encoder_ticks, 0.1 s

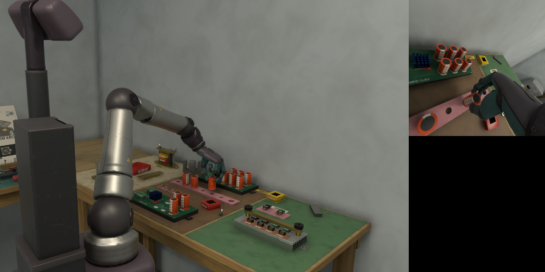R joints -55 40 -34 76 -17 57 80, 596 233 77, 0 0 -100, 74 -67 0, 22, tips 14 26 125, 24 63 126, 6 63 125, -10 41 59, -21 39 54. Torso joints 525. Base. Camera -333 -884 574, 60 77 -22, 79 -62 2
1425,2506,1665,2918,1858,2695,2958,22,14,26,125,24,63,126,6,63,125,-10,41,59,-21,39,54,525,0,0,2048

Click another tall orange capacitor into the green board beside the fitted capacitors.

1417,2444,1668,2920,1842,2719,2901,7,17,48,118,22,50,122,6,54,122,-10,42,57,-21,40,53,525,0,0,2048
